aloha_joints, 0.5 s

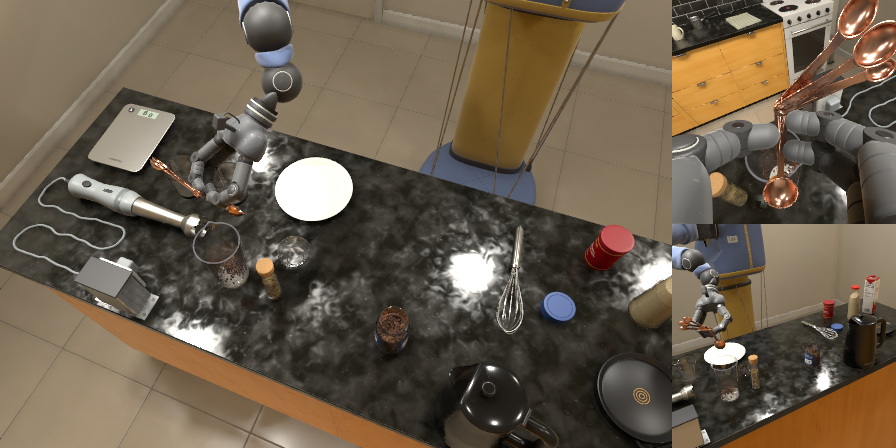R joints 88 57 -91 94 -44 -49 -130, 1031 -509 268, 80 -32 -51, -46 -87 -17, 4, tips 0 -16 159, 15 11 160, -15 10 161. Torso joints 872. Camera 1410 -52 1032, -46 -22 -86, -37 93 -4
[1.530, 0.999, -1.596, 1.649, -0.769, -0.854, -2.275, 0.02, 0.000, -0.016, 0.159, 0.015, 0.011, 0.160, -0.015, 0.010, 0.161, 0.872]

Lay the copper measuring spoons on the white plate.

[1.559, 0.918, -1.534, 1.557, -1.217, -0.605, -2.159, 0.00, 0.000, -0.013, 0.158, 0.015, 0.009, 0.159, -0.015, 0.006, 0.158, 0.872]
